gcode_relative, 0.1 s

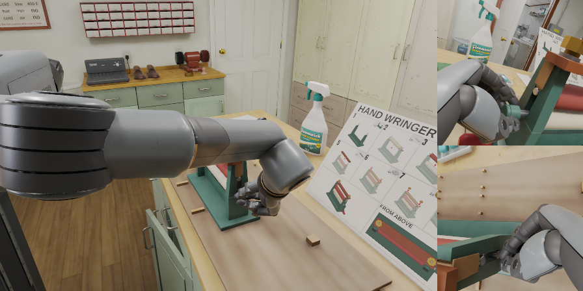R 562 -123 101, -61 63 -48, 70 14 -71, 0, tips 16 39 123, 24 49 124, 6 49 124, -13 41 61. L 499 172 101, 35 -82 -45, -94 -28 -21, 12, tips 12 -33 123, 25 -61 125, 6 -61 124, -13 -55 120. Base. Camera 409 -676 503, 16 89 -42, 98 -18 -2

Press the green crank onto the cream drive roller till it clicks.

T1 G91 G1 X0.6 Y-2.9 Z0.1
T1 M100 (thumb) -0.4 -1.7 0.0
T2 G91 G1 X0.1 Y3.4 Z0.0 A0.0 B0.0 C0.0 S0.0
